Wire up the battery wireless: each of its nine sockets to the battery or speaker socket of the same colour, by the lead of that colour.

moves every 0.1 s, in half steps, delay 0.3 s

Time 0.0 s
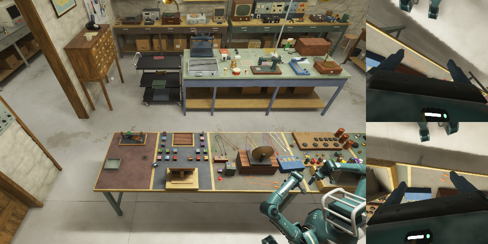C544 R748843433500600500406500465110e821802429 L683843414500600500406501466110e626802367

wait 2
L499502506503500499500
L497502514507500499500
L498504521512502499500
L498506530517502498500
L495506540522504498500
L490506549526504498500
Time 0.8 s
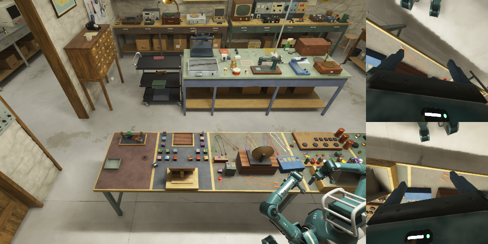C544 R748843433500600500406500465110e821802429 L682843417501600504406502467110e625803367

L488502557530506498500e488510489
L489498564537508499500e488510489
L490494567541510499500e485514490
L488488570545512501500e483516489
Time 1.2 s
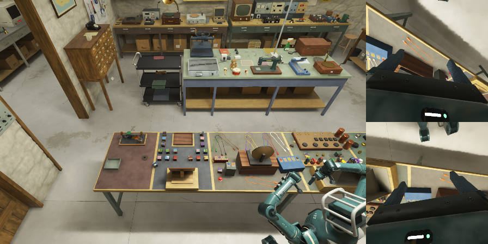C544 R748843433500600500406500465110e821802429 L681844426503598521405510470110e623805367

L486480574548514503500e483518489
L486470574552518504500e481520488
L488460570554520508500e480522487
L493450566557524512500e482522486
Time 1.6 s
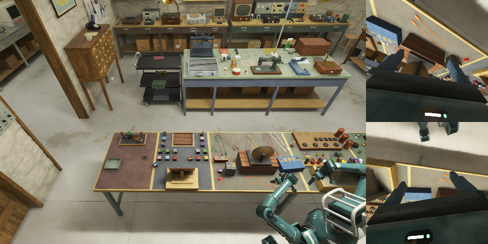C544 R748843433500600500406500465110e821802429 L679842442506586551403517483110e620808365

L499440558560526515500e483520485
L505430547563528517500e482520482
L512422533564532520500e482520482
L522414518566534525500e486518484
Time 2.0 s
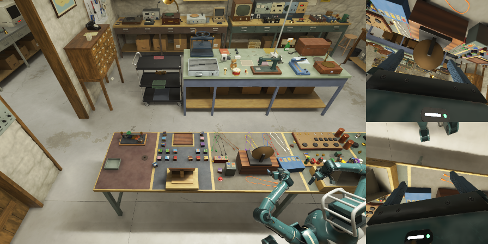C544 R748843433500600500406500465110e821802429 L677832457512559580401513506110e616812362

L535410502567536528500e489514486
L546410486563538531500e491510486
L555416468563542535500e494506486
L562428454561544539500e494504486
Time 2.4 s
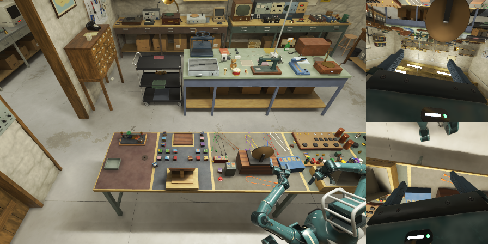C544 R748843433500600500406500465110e821802429 L680815463528518594406487530110e613816359

L566448442555544542500e497502489
L566470433550544546500
L562492429547544554500e498498490
L552518430539540559500e500494491
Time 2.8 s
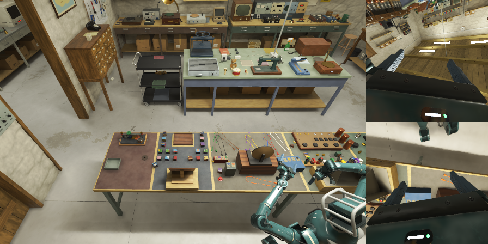C544 R748843433500600500406500465110e821802429 L693798455556488582427446542110e612817356

L539544437533536562500e500494491
L524564445527532566500e502496492
L505576455521528567500e502496492
L486586466516522569500e502494492
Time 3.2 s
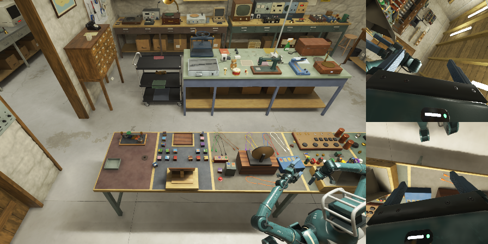C544 R748843433500600500406500465110e821802429 L705799439583495556471411534110e611816353

L467588476511516569500e502492492
L450586488509510570500e501494494
L435580495505506568500e501494494
L424570499503500564500e502494492
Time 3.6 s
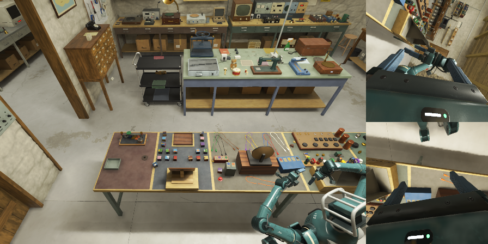C544 R748843433500600500406500465110e821802429 L705816430585532542525405520110e611815351

L416558501501496559500e502496492
L412546504500492556500e501496494
L411536506500490552500e503494495
L414526505500488547500e503494495
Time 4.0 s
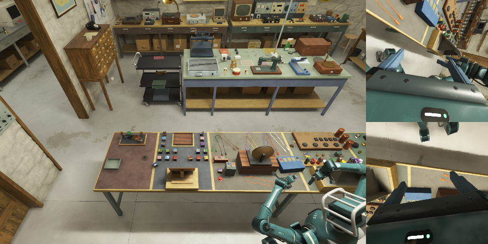C544 R748843433500600500406500465110e821802429 L692831429565564541564425516110e612814349

L419518503498488542500e502496496
L428510501499488536500e502496496
L435504500500488531500e502496496
L446500499500488527500e501498498
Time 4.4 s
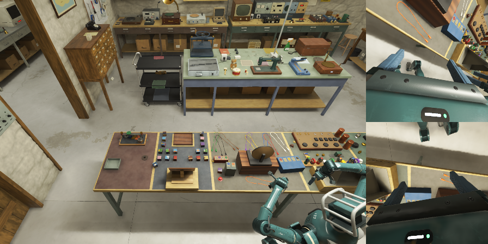C544 R748843433500600500406500465110e821802429 L670840431528585545588459522110e612814348

L458498498499490520500
L467498499499492515500
L478498500499494511500
L489498499
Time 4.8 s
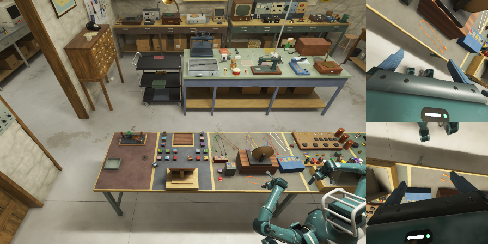C544 R748843433500600500406500465110e821802429 L657841431505588546593479530110e612813347

hold
L500500500
hold
hold
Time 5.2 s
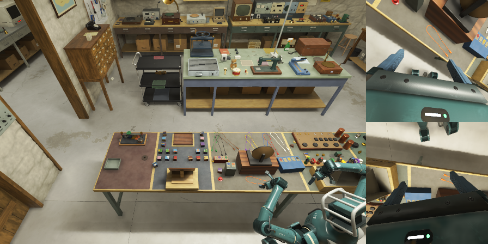C544 R748843433500600500406500465110e821802429 L653840430498589546593485534110e612813347

R500498500 L500498500
R500486500e500486500 L500488500e499488502
R500470500e500468500 L500470500e499470502
R500456500e500458500 L500456500e500458500
R500450500e498456499 L500450500e502456501
R500452500e498458499 L500452500e502458501
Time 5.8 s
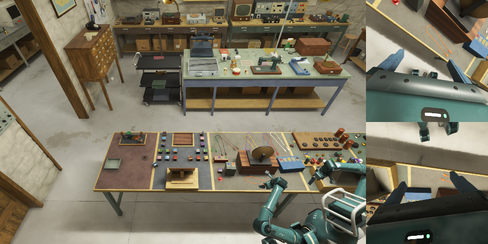C544 R748841433500600500406500465110e821801429 L653839431498589546593485534110e612812347

R500460500e500460500 L500460500e500460500
R500462500e500460500 L500462500e500460500
R500464500e502462501 L500464500e498462499
R500474500e504464502 L500472500e496466498
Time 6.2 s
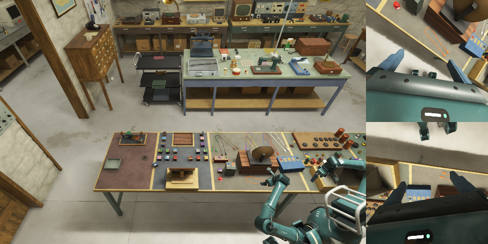C544 R748831433500600500406500465110e821791429 L653829431498589546593485534110e612802347

R500490500
L500500500
R500500500
hold
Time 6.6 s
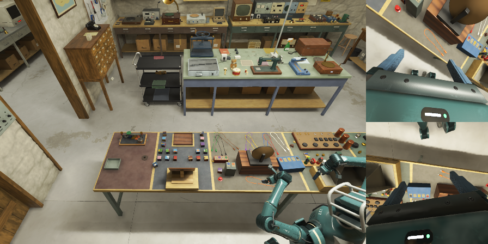C544 R748823433500600500406500465110e821783429 L653821430498589546593485534110e612794347

hold
R485510508 L500500500500500500460
R468524517500500500460 L500500500500500500460
R448542527500500500460 L499500502500500500460
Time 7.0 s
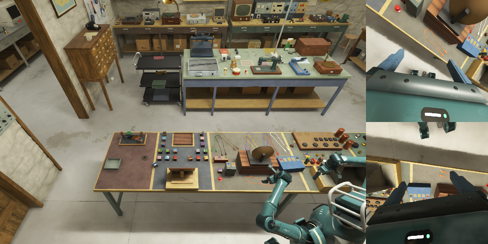C544 R748823433500600500406500465110e821782429 L653821430498589546593485534110e612794347

R432554535500500500460 L500500500500500500460
R423560539500500500460e427504532 L500500500500500500460
R424558537502500501460e427506527 L500500500500500500460
R440546529502500501460e441510523 L500500500500500500460
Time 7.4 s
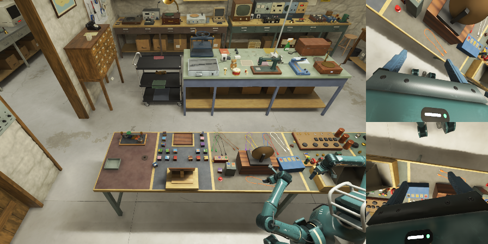C544 R741828437500600500406500465096e815783433 L653821430498589546593485534092e612794347

R457534523500500500462e457510518 L500500500500500500466
R472520515
R485512508
hold
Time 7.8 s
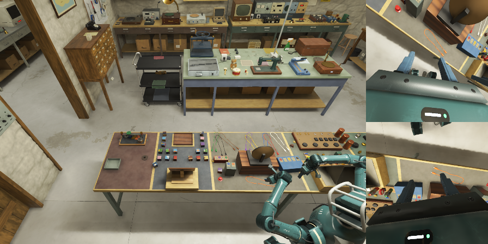C544 R726840444501600500406501465060e800784439 L653821430498589546593485534056e612794347

hold
R500498500
hold
hold
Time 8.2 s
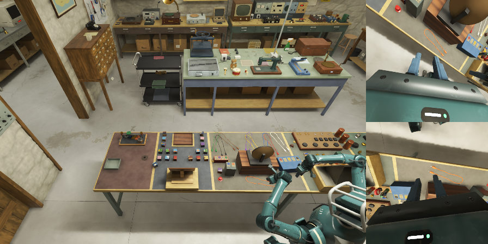C544 R722844447501600500406501465031e796785441 L653821430498589546593485534031e612793347

R500500500
B504500502
B515499508
B529497517
B543496524
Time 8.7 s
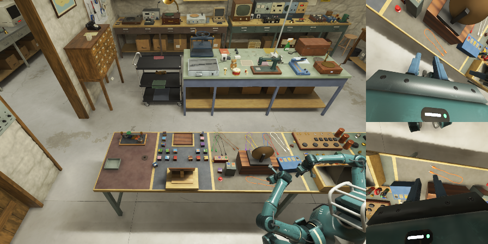C544 R722843447501600500406500465031e796785441 L653821430498589546593485534031e612793347

B552496529
B556497531
B554497530
B548497526
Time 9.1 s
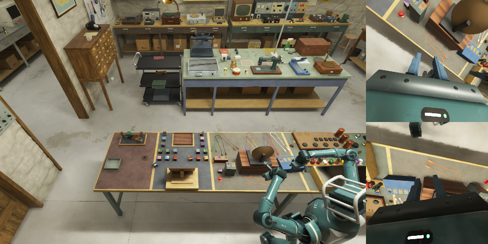C544 R712843459501600500408500460031e789785454 L645821439495589546591485539031e609793352

L501498498 B537497521
B522498513
hold
hold
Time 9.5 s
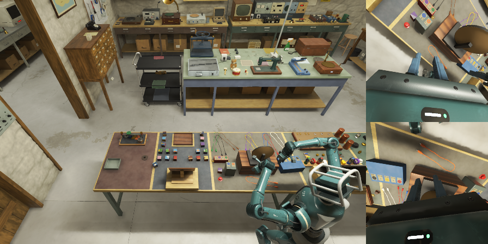C544 R696844479501600500412501452031e772785481 L630821453491589545587485547031e602793363

hold
hold
hold
hold
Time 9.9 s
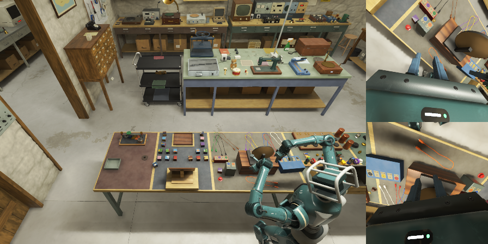C544 R693843481501600500413501451031e767785487 L628821454490589545586485548031e600793365

hold
R504498502 L510510503503512499500
R508498502 L521524507504524500500
R511496501 L536540510504540500500
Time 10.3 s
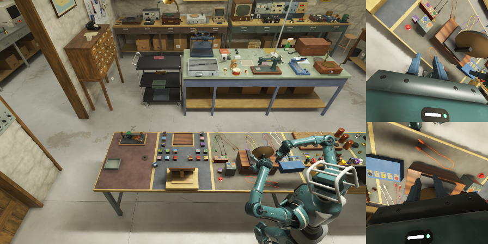C544 R693843481501600500413501451031e767785487 L628821454490589545586485548031e600793365

R514494503 L550554512507554499500
R518494505 L560566515510560498500
R522492505 L565570514511562497500
R529490506 L568576513511564497500e488532514
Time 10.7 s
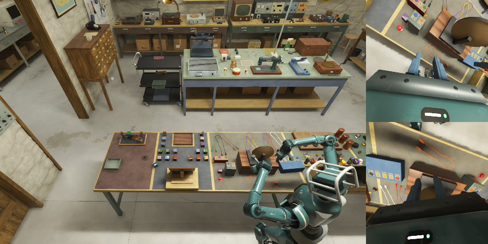C544 R695843481501600500413500451031e769785487 L633827456501587549595484526031e599797365

R530490507 L570578514510564498500
R532488508 L574582514510564498500
R535488507 L575586512510564498500
R535488507 L575586512510562498500
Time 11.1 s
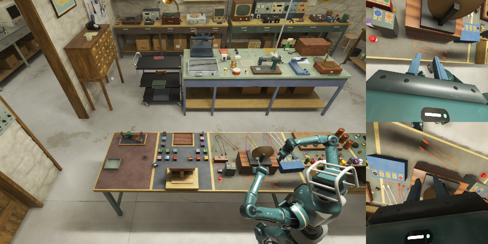C544 R700841483500600500413500451031e774786487 L648844459526583549596482478031e595805367

R535488507 L575588512510564498500
R532490508 L573588511512564499500
R528490508e527498491 L571586510512564499500
R524492506 L568582508510564498500
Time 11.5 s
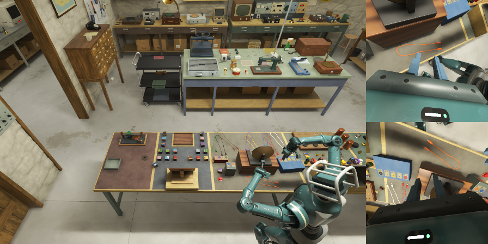C544 R708838484500600500413500451031e782787486 L664862462548580536574485435031e594813379

R521492504 L564578506510564498500e530556581
R516494504 L560574506512564499500e538556578
R512496502 L555572506512564499500e544556575
R509496500 L552570504510562498500
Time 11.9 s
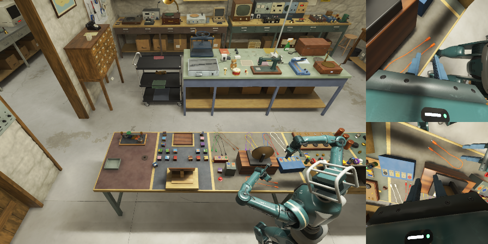C544 R714836485501600500413501451031e788787485 L680881464562577515535490407031e597825397

R508498502 L548568503510558498500
R506498501 L538562500507538499500
R506498501 L528558499504518500500
L515542497
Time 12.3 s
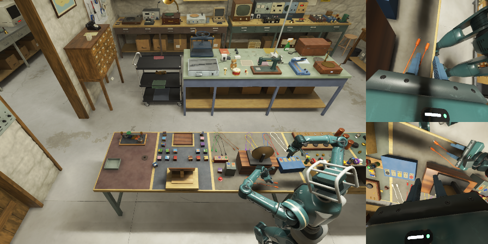C544 R716835486501600500413501451031e790787485 L692897465564576490488497401031e607838414

R502498501 L508522497
L503510499
hold
hold
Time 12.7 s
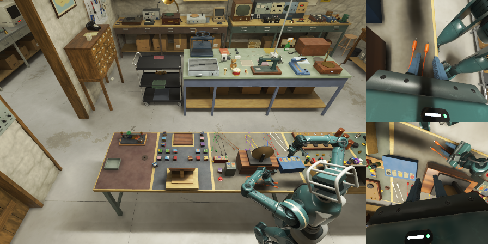C544 R717835486501600500413501451031e792788484 L698908465562576484475500403031e614846420

hold
L513510498
L528524494500502500500
L539534491
L541538490500502500500
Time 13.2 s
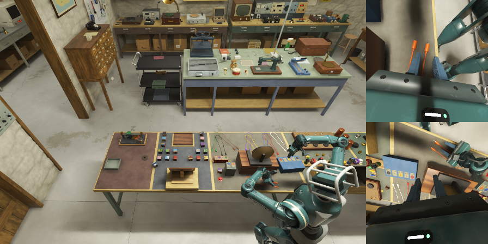C544 R718835486501600500413501451031e792788484 L698909465562576484475500403031e614847420

L534532491
L522526493
L508518497
L503514499
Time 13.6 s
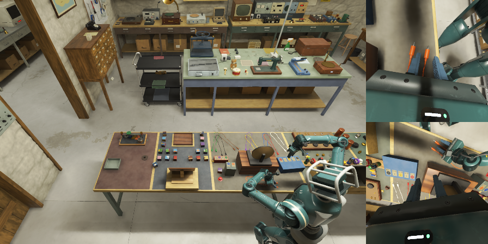C544 R718835486501600500413501451031e792788484 L705915463562576483474500404031e619851423

L500512500
L500512500500500500469
hold
L501514498
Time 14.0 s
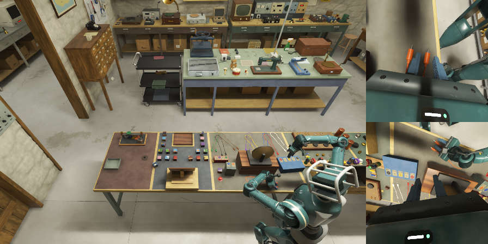C544 R717835486501600500413501451031e792788484 L708919462562576483474500404031e621854424

hold
hold
hold
hold
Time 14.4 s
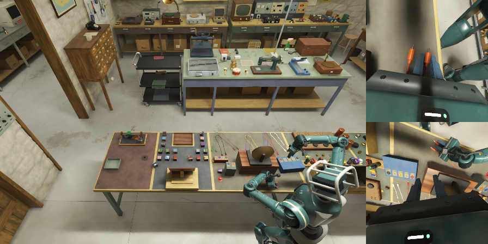C544 R718835486501600500413501451031e792788484 L708919463563576483474500403012e621854424

hold
R506510485499496497500 L497494496
R512524464496490495500 L490472497498500504500e488474501
R517538437493484492500 L465452502498488508500e473450495
R520552418491478486500 L434452506494474515500
R518568410490472484500e472500510 L406466507492462520500
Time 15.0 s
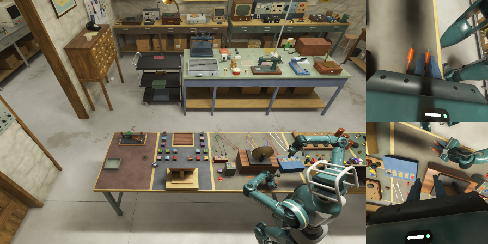C544 R718836485502600500413501450031e792788484 L708919462562576483474500404011e621854424

R511578413487466482500e451500515 L388480507490456524500
R501588424484460478500e420510524 L379486507490452524500
R488594440483456476500e392524530 L379488507493452521500
R475600462484454474500e374540529 L378488509494452520500
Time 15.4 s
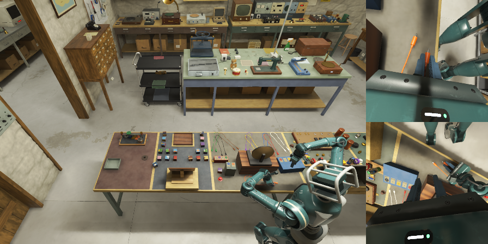C544 R722847468511599495423505436031e789789486 L695910463556582491491495401011e612842419

R462602487484454474500e369554522 L381488508495452518500
R451598513485456477500e380568514 L379488507498450517500
R445592532486462479500e398572506 L381486508501450516500
R442584547489466483500 L390486508502452514500
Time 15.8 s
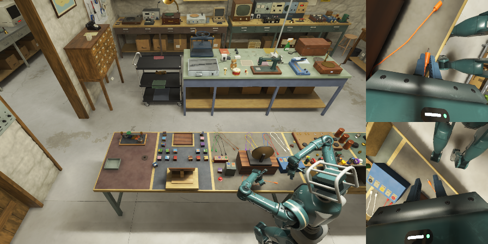C544 R720867455531594491449509414031e767794492 L668907465543590504529491405011e602831407

R438578558489470486500 L401488507502454513500
R442574564493474487500 L426492504503464508500
R452570563494480490500 L451494504502476505500
R479562541497488494500 L473496504503488504500
